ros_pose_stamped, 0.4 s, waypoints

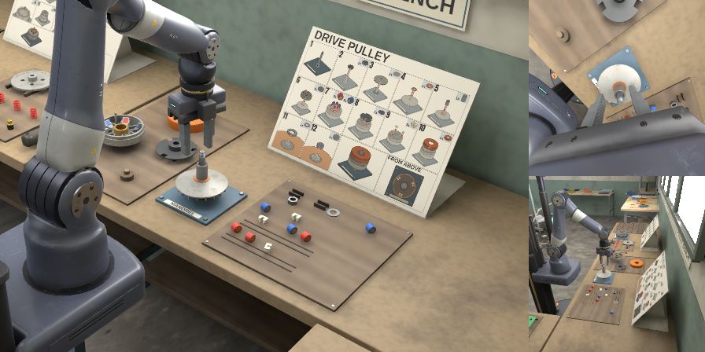R 417 6 120, -2 -1 -100, 97 -25 -1, 45. Base. Camera -681 -969 1000, 68 49 -54, 61 -79 5
pose: {position: {x: 0.4173, y: 0.0060, z: 0.1202}, orientation: {x: -0.789, y: -0.614, z: 0.012, w: 0.000}}
gripper: {position: 0.0446}
base: {forward: 0.0000, left: 0.0000, turn_left: 0.000}

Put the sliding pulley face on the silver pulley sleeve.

pose: {position: {x: 0.4390, y: 0.1405, z: 0.1317}, orientation: {x: -0.819, y: -0.574, z: 0.006, w: 0.001}}
base: {forward: 0.0000, left: -0.0001, turn_left: 0.000}
